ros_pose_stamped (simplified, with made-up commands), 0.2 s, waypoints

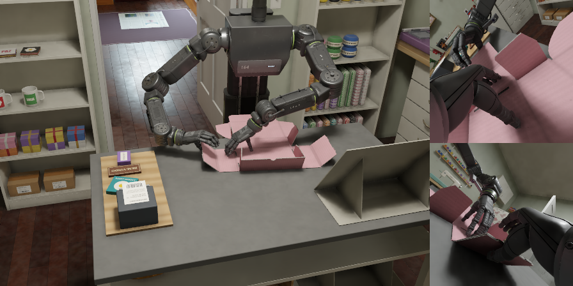R 458 -249 52, 29 73 -62, 23 57 78, 52, tips 12 6 105, 18 71 105, 3 71 105, -10 71 102, -23 73 92. L 434 -135 14, 1 1 -100, -5 100 1, 81, tips 13 11 103, 18 -89 104, 3 -91 105, -11 -90 102, -23 -85 87. Base. Camera 1923 -443 975, -85 12 -52, 13 99 1
right_pose: {position: {x: 0.4577, y: -0.2495, z: 0.0516}, orientation: {x: 0.171, y: 0.883, z: 0.428, w: 0.083}}
right_gripper: {position: 0.0521}
right_thumb: {thumb_x: 0.0120, thumb_y: 0.0061, thumb_z: 0.1048}
right_index: {index_x: 0.0175, index_y: 0.0706, index_z: 0.1054}
right_middle: {middle_x: 0.0034, middle_y: 0.0709, middle_z: 0.1053}
right_ring: {ring_x: -0.0102, ring_y: 0.0710, ring_z: 0.1019}
right_little: {little_x: -0.0229, little_y: 0.0728, little_z: 0.0917}
left_pose: {position: {x: 0.4343, y: -0.1354, z: 0.0142}, orientation: {x: -0.027, y: 1.000, z: 0.003, w: 0.003}}
left_gripper: {position: 0.0806}
left_thumb: {thumb_x: 0.0130, thumb_y: 0.0107, thumb_z: 0.1032}
left_index: {index_x: 0.0177, index_y: -0.0890, index_z: 0.1042}
left_middle: {middle_x: 0.0029, middle_y: -0.0909, middle_z: 0.1046}
left_ring: {ring_x: -0.0106, ring_y: -0.0902, ring_z: 0.1022}
left_little: {little_x: -0.0231, little_y: -0.0851, little_z: 0.0872}
base: {forward: 0.0000, left: 0.0000, turn_left: 0.000}

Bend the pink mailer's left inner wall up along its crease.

right_pose: {position: {x: 0.4590, y: -0.2395, z: 0.0616}, orientation: {x: 0.167, y: 0.863, z: 0.467, w: 0.091}}
right_gripper: {position: 0.0384}
right_thumb: {thumb_x: 0.0140, thumb_y: 0.0099, thumb_z: 0.1051}
right_index: {index_x: 0.0175, index_y: 0.0708, index_z: 0.1054}
right_ring: {ring_x: -0.0102, ring_y: 0.0719, ring_z: 0.1019}
right_little: {little_x: -0.0228, little_y: 0.0731, little_z: 0.0919}
left_pose: {position: {x: 0.4339, y: -0.1340, z: 0.0078}, orientation: {x: -0.026, y: 0.999, z: 0.018, w: -0.001}}
left_thumb: {thumb_x: 0.0132, thumb_y: 0.0109, thumb_z: 0.1036}
left_index: {index_x: 0.0178, index_y: -0.0905, index_z: 0.1034}
left_middle: {middle_x: 0.0038, middle_y: -0.0881, middle_z: 0.1064}
left_ring: {ring_x: -0.0105, ring_y: -0.0904, ring_z: 0.1017}
left_little: {little_x: -0.0233, little_y: -0.0880, little_z: 0.0853}
base: {forward: -0.0001, left: 0.0004, turn_left: -0.001}
